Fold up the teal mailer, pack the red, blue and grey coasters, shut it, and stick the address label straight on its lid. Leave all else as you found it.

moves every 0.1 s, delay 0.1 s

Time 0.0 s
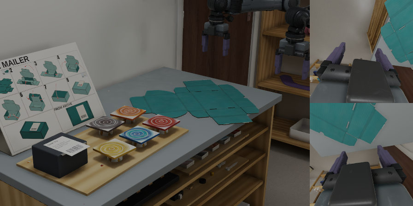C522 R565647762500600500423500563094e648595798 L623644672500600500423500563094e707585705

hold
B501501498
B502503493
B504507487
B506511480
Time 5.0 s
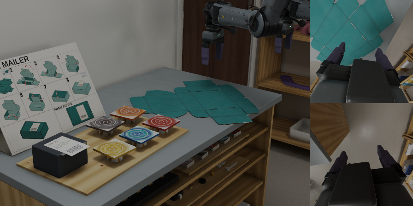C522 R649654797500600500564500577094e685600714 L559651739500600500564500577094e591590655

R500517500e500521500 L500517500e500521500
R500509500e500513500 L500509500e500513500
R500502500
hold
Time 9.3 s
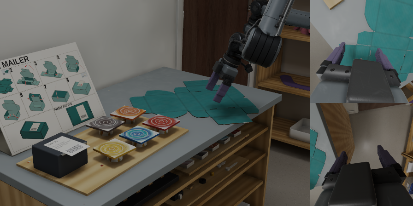C522 R604654801483597519559495580094e675607724 L551662670458591502485491598094e573594584

R416480482509494514500e480492517
R416479475508494515500e480491518
R420480469507493515500e480490518
R425482464506492515500e480489518
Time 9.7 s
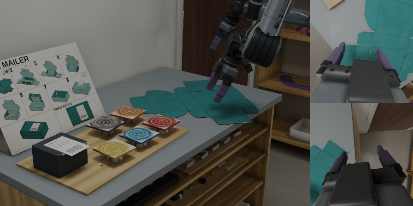C522 R568646794463588530554494584094e666603733 L551662670458591502485491598094e573593584

R432486459505492514500e481488519
R441490457504491513500e482487519
R450495457502490512500e483486518
R459500459501490511500e484486518
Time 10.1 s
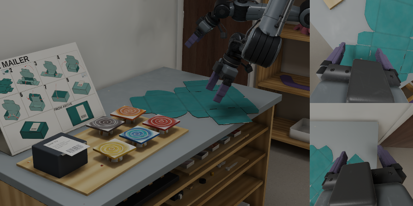C522 R537639778443576531544496590094e657598742 L551662670458591502485491598094e573593584

R468506463500490509500e486485519
R477511468499491507500e487484518
R485515474498491505500e488484517
R492519480498491504500e490484517
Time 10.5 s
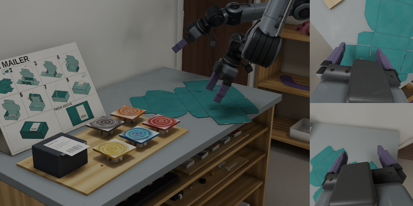C522 R522641762429567523532501595094e650591750 L551662670458591502485491598094e573593584

R497520488498493502500e491485516
R501520495498494500500e491485514
R505519500498494499500e493486513
R507519504498495499500e494486512
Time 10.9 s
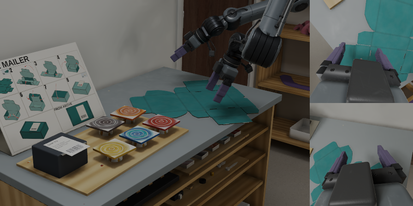C522 R520650756425565514521504598094e646584756 L551662670458591502485491598094e573594584

R508517508498497498500e495488511
R508514510498498497500e496490509
R508511510498498498500e497491507
R507509508499498498500e498492506
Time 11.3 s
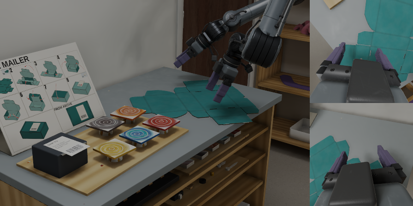C522 R524658760427568507516507599094e644578762 L551662670458591502485490598094e573593584

R505507507e498494504
R503504504
R502501502500500499500
hold
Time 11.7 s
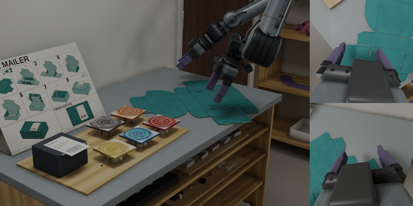C522 R526661762427569506515507599094e643577763 L551662670458591502485491598094e573593584

hold
R500501500500500500460 L500501500500500500460
R500507500500500500460 L500507500500500500460
R501513500500500500460 L500512500500500500460
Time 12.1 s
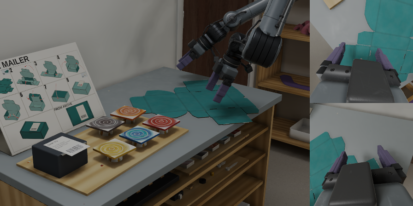C522 R526662763428569506515507599094e643577762 L551663670458591502485491598094e574594584

R501516500 L500515500
R501515500500500500460 L500515500
R501515500500500500460 L500515500500500500460
R501516500500500500460 L501515500500500500460
